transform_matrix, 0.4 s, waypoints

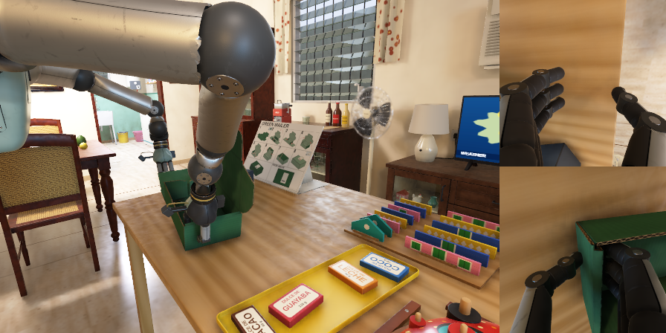R 438 -87 42, 7 43 -90, 13 89 43, 4, tips 0 -7 144, 23 14 145, 0 14 145, -23 14 145. L 527 419 52, -3 -21 -98, 17 96 -21, 64, tips 0 49 146, 23 -32 147, 0 -33 147, -23 -32 147. Base. Camera 151 -751 411, 55 80 -25, 82 -58 -4
right matrix: -0.990 0.127 0.068 0.438 0.144 0.892 0.429 -0.087 -0.006 0.434 -0.901 0.042; gripper: 0.004; thumb: 0.000 -0.007 0.144; index: 0.023 0.014 0.145; middle: 0.000 0.014 0.145; ring: -0.023 0.014 0.145
left matrix: -0.985 0.171 -0.029 0.527 0.173 0.962 -0.209 0.419 -0.007 -0.211 -0.977 0.052; gripper: 0.064; thumb: 0.000 0.049 0.146; index: 0.023 -0.032 0.147; middle: 0.000 -0.033 0.147; ring: -0.023 -0.032 0.147
base: 0.000 0.000 0.000

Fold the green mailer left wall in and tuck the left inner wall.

right matrix: -0.990 0.127 0.065 0.437 0.143 0.892 0.428 -0.088 -0.003 0.433 -0.901 0.038; gripper: 0.000; thumb: 0.000 0.007 0.137; index: 0.023 0.003 0.141; middle: 0.000 0.003 0.141; ring: -0.023 0.004 0.141
left matrix: -0.985 0.163 -0.054 0.523 0.172 0.923 -0.344 0.390 -0.006 -0.348 -0.938 0.055; gripper: 0.044; thumb: 0.000 0.032 0.146; index: 0.023 -0.028 0.147; middle: 0.000 -0.028 0.147; ring: -0.023 -0.028 0.147
